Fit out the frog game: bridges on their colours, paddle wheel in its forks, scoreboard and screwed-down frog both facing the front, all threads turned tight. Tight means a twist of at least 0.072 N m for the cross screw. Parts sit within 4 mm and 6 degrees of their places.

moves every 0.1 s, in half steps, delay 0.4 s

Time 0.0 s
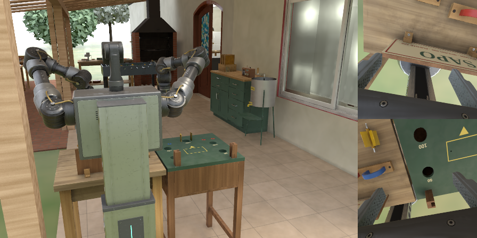C516 R477621702500600500596500530110e527536668 L376631635500600500596500530110e323533622

hold
R500496500 L500496500
R500484500e500484500 L500484500e500484500
R500468500e500468500 L500468500e500468500
R500452500e500454500 L500452500e500454500
R500442498e500448498 L500444498e500446496
R500442500e500446498 L500442500e500446496
R500446500e500448498 L500446500e500448496
R500452500e500452500 L500450500e500452498
R500454500e500454500 L500454500e500454500
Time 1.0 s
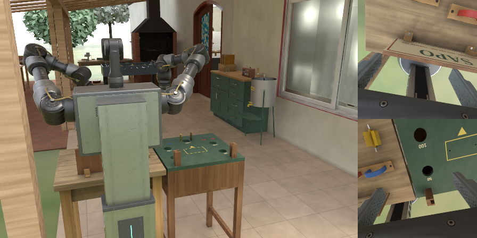C516 R477616702500600500596500530110e527531668 L376626635500600500596500530110e323528622

R500454500e500454500 L500454500e500454502
R500454500e500452500 L500454500e500454502
R500454500e500452500 L500454500e500452500
R500456500e500454502 L500456500e500454502
R500466500e500460504 L500466500e503462508
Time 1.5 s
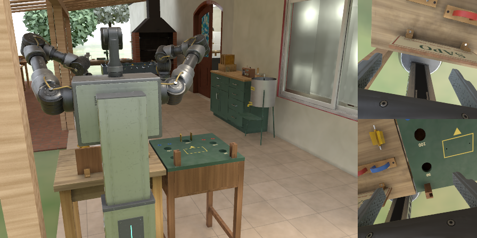C516 R477603702500600500596500530110e527519667 L376613635500600500596500530110e323515621

R500480500 Le501476508
hold
L500500500
hold
hold
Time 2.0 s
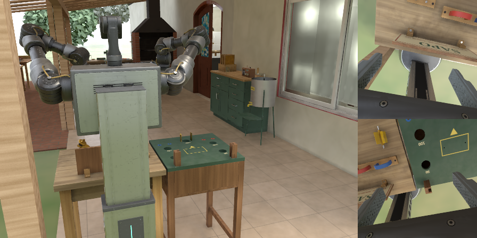C516 R477592702500600500596500530110e526508668 L376602635500600500596500530110e323504622

hold
B500500499
B500500496
B500500490
B500500483
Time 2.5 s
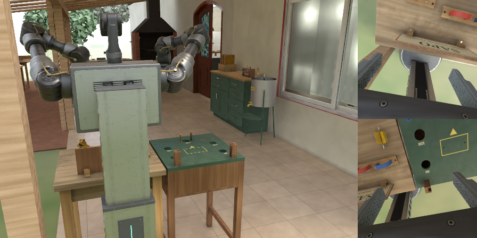C516 R477592702500600500596500530110e527507668 L376602635500600500596500530110e323503622

B500500476
B500500471
L502500502 B500500466
R502500500 B500500460
B500500455
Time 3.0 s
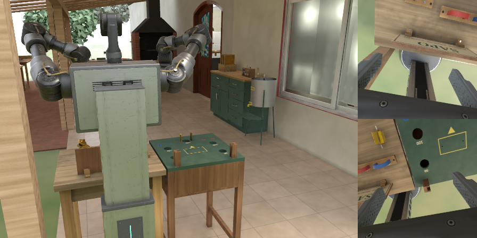C516 R480591700500600500596500527110e529507666 L378602636500600500596500527110e325503625

B500500449
R502500498 B500500444
B500500439
B500500435
R502500500 L502498500 B500500431
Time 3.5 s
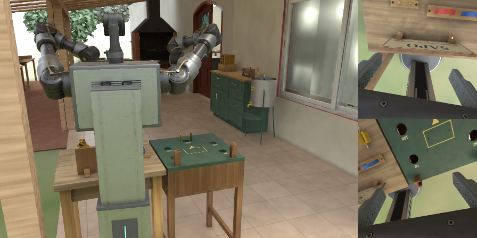C516 R499592693500600500599500514110e543507652 L389602643500600500599500514110e334503639

B500500427
B500500424
B500500421
L500500498 B500500418
R500498498 B500500416
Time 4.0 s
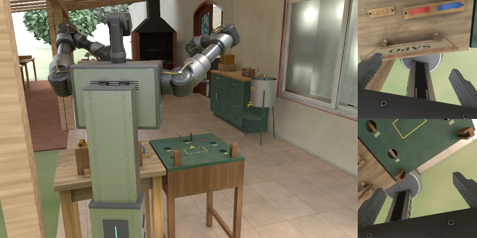C516 R528592675500600500600500492110e561507625 L410602651500600500600500492110e355503659

B500500415
B500500412
R500500498 B500500412
B500500410
B500500411
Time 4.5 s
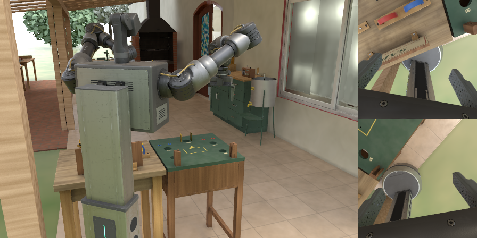C516 R558592643500600500593500463110e576507586 L438602654500600500593500463110e388503678

B500500411
B500500413
B500500412
B500500413
B500500417
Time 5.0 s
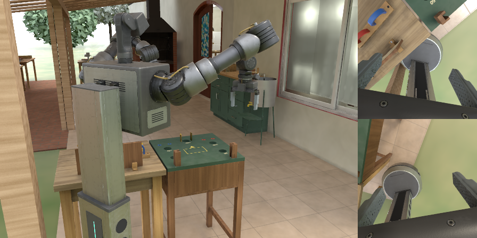C516 R579592599500600500577500436110e577507539 L468602648500600500576500436110e429503686

B500500419
B500500422
B500500425
B500500429
B500500432
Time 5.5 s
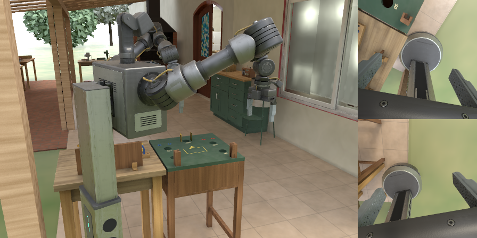C516 R585592552500600500553500415110e565507496 L495602633500600500553500415110e469503682

B500500438
B500500442
B500500447
R500498504 B500500451
B500500457
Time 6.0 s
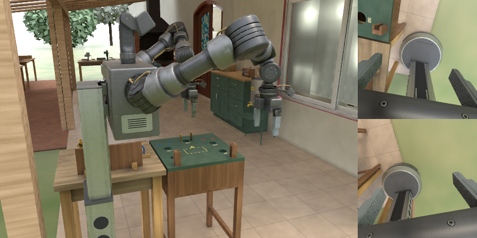C516 R578592512500600500528500404110e544507463 L513602614500600500528500404110e501503668

R500500504 B500500462
B500500469
B500500474
B500500480
R500498504 L498500504 B500500486
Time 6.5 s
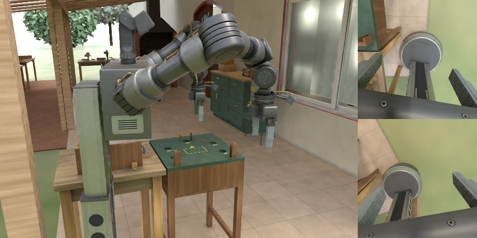C516 R567591486500600500509500400110e524507445 L522602598500600500509500400110e521503653

B500500492
hold
hold
hold
hold
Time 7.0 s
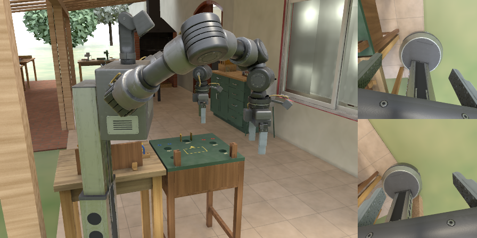C516 R560592475500600500501500400110e513507437 L525602590500600500501500400110e529503645

R500500500
hold
hold
hold
B501500500
B502500500
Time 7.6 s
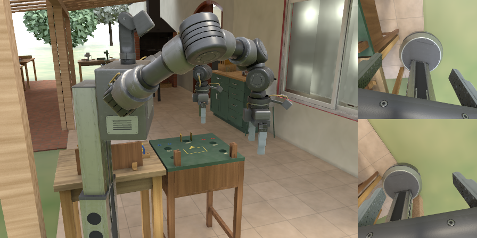C516 R560592475500600500500500400110e513507437 L525602590500600500500500400110e529503645

B504500501
B505500501
B506500501
B507500501
B508500502
B509500502
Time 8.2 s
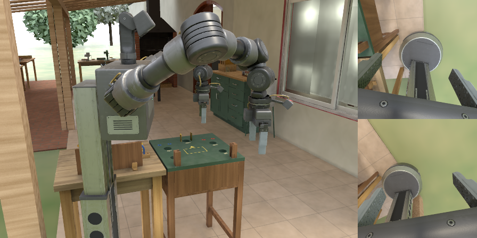C516 R561591475500600500500500400110e514507437 L526602590500600500500500400110e530503645

B509500502
B510500502
B510500502
B511500502
B511500502
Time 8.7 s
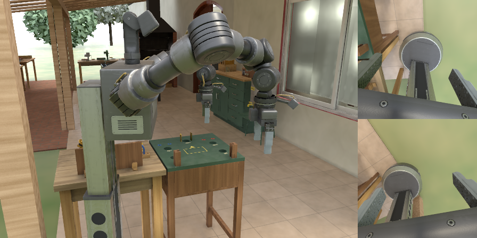C516 R565591475500600500501500400110e518507438 L530602591500600500501500400110e533503646

B511500503
B511500503
B511500502
B510500502
B509500502
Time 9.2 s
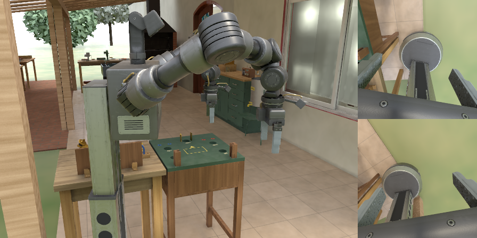C516 R571592476500600500501500400110e525507438 L536602592500600500501500400110e538503646

B509500502
B508500501
B507500501
B506500501
B505500501
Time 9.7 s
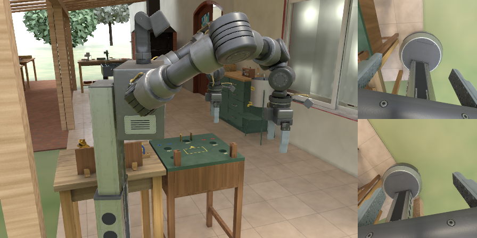C516 R578592478500600500502500400110e531507439 L541602593500600500502500400110e543503647

B503500501
B502500500
hold
hold
hold
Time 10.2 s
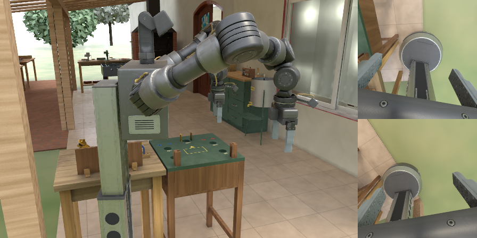C516 R581592478500600500503500400110e535507439 L544602593500600500503500400110e546503648

hold
hold
hold
hold
hold
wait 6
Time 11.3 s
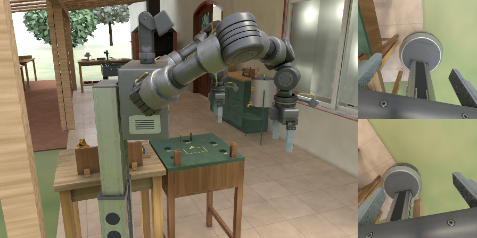C516 R581592478500600500503500400110e536507439 L544602593500600500503500400110e546503648

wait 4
B500500499
B500500496
B500500491
B500500487
B500500487
B500500492
hold
hold
hold
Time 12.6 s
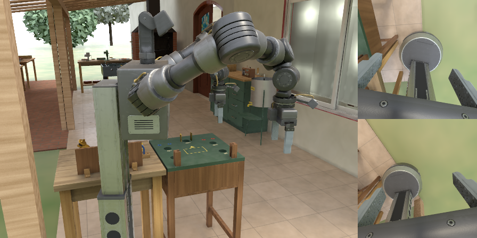C516 R579592475500600500500500400110e533507438 L545602591500600500500500400110e548503646

hold
hold
hold
hold
hold
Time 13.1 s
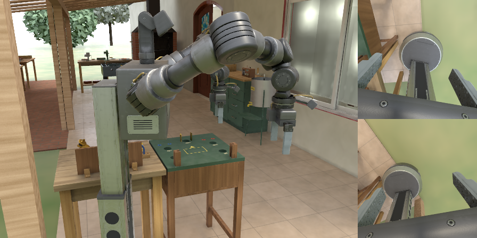C516 R578591474500600500499500400110e531507437 L545602590500600500499500400110e549503645

hold
hold
hold
hold
hold
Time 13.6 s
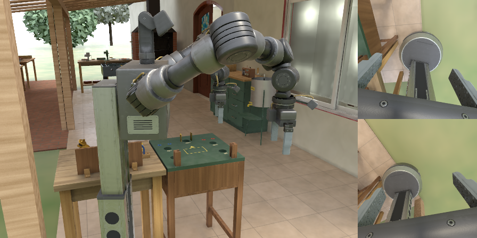C516 R578592474500600500499500400110e532507437 L545602590500600500499500400110e549503645

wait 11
B499500503
B494500514
B486500531
R498498504 B477499552
R493494511 L491498509 B471498563
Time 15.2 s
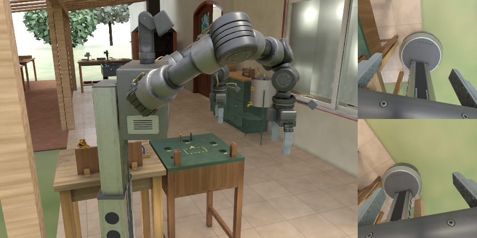C516 R579592474500600500499500400110e531507437 L545602590500600500499500400110e549503645

B468498569
L493498507 B467498571
B468498569
R505504494 B470498566
B474499557
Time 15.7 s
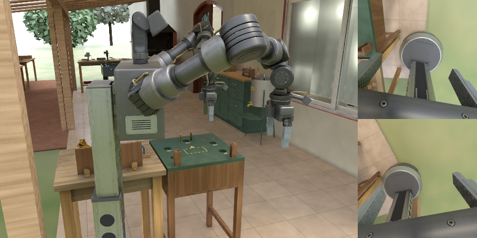C516 R581592493500600500514500401110e538507447 L530602602500600500514500401110e530503655

B480499543
R500500500 B486499529
hold
R505502494 L506502497 B499500496
R507504493 B501500482
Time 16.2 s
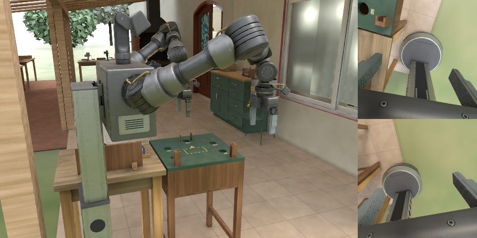C516 R576592522500600500537500407110e547507469 L502602617500600500537500407110e488503669

B500500470
R498500496 L502498496 B500500459
B500500450
B500500440
R500500498 L500500498 B500500432
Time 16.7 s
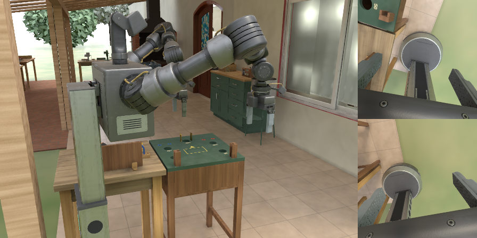C516 R575592522500600500537500407110e546507471 L500602617500600500537500407110e481503670

B500500426
R502502496 B500500423
B500500420
B500500419
B500500421
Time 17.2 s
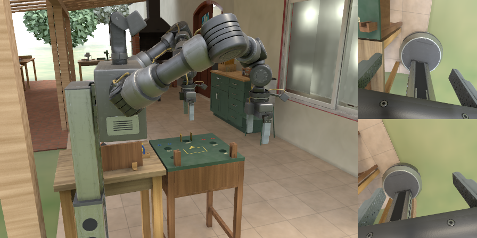C516 R565591492500600500517500402110e528507449 L511602600500600500517500402110e503503657

R498498502 B500500423
B500500429
B500500437
B500500445
B500500454
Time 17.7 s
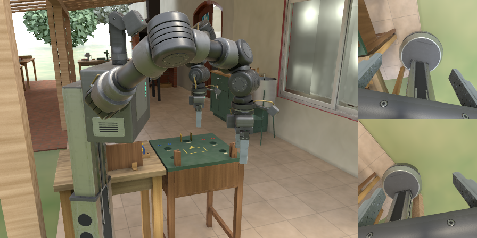C516 R541592455500600500488500401110e494507425 L521602574500600500488500401110e529503631

R500498504 B500500464
R502498504 L500500504 B500500476
B500500488
R504500504 L502500504
hold
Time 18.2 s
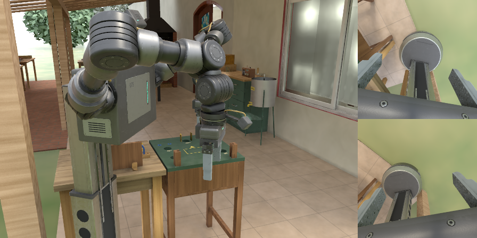C516 R519592433500600500468500405110e464507413 L524602554500600500468500405110e544503606

L500500504
hold
hold
hold
hold
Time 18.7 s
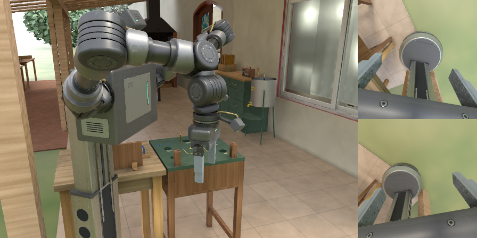C516 R516592431500600500465500406110e458507412 L524602551500600500465500406110e547503601

hold
hold
B503500502
B509500506
B515500510
B521500514
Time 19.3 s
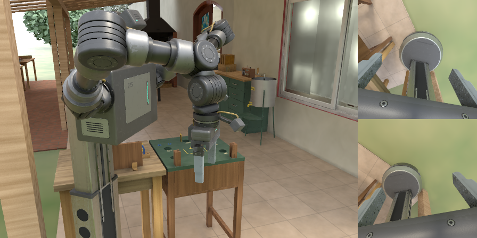C516 R516592431500600500465500406110e459507412 L524602551500600500465500406110e547503601

B526500517
B531501521
B535501524
B541501527
R504500502 B545501528
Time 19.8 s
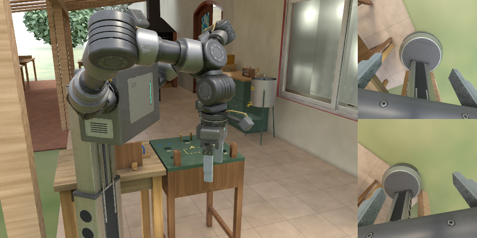C516 R523591431500600500467500406110e467507411 L529602552500600500467500406110e551503602

B550502533
R506502501 B554502535
B559502537
B562502538
L500500504 B565503542
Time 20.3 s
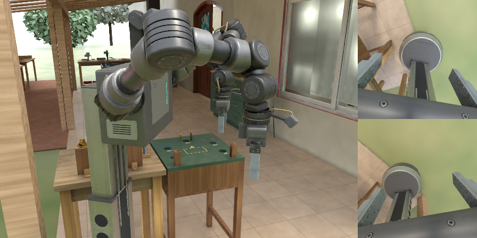C516 R552591434500600500476500403110e498507409 L547602555500600500476500403110e564503607

B568503544
B569503544
B572503545
R502500502 B573503547
B575504548
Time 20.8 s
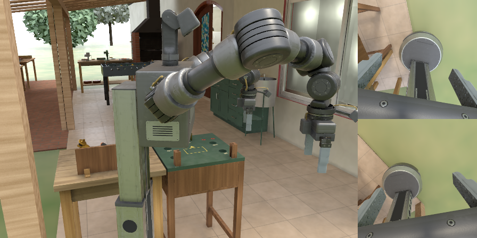C516 R598591444500600500490500401110e548507412 L575602563500600500490500401110e585503617

B574504548
B576504548
L498500502 B576504547
B575504547
B575504547
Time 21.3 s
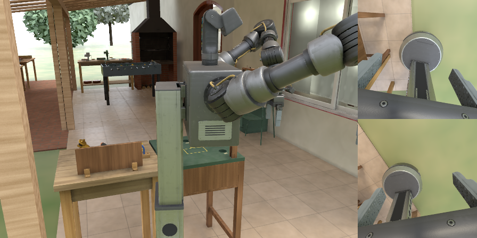C516 R650592465500600500507500400110e606507424 L608602578500600500507500400110e608503633

B573503546
B570503544
B569503544
B566503543
B562503540
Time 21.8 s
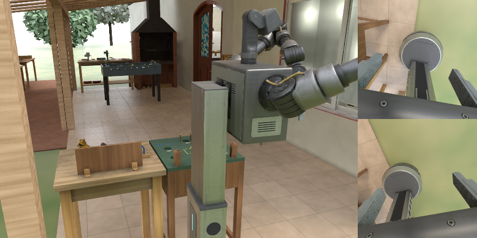C516 R701592496500600500525500403110e665507448 L639602599500600500525500403110e629503654

B560503538
B557502535
B552502531
B547502529
B542502527
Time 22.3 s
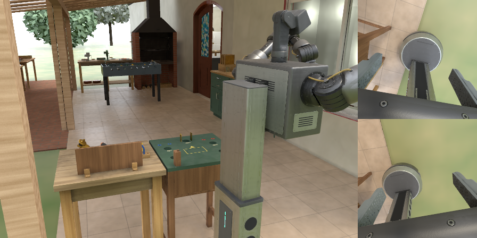C516 R740592530500600500540500408110e712507477 L662602623500600500540500408110e644503674

B537501522
B532501518
R495498494 L498498496 B528501515
B522501512
B517501509
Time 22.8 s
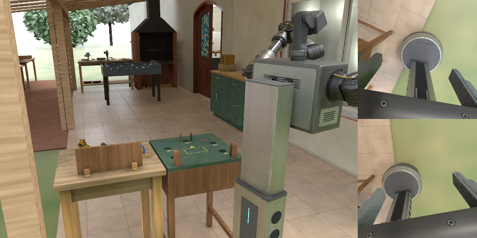C516 R767592561500600500551500414110e745507505 L678602643500600500551500414110e653503692

B511501506
B505500502
hold
hold
hold
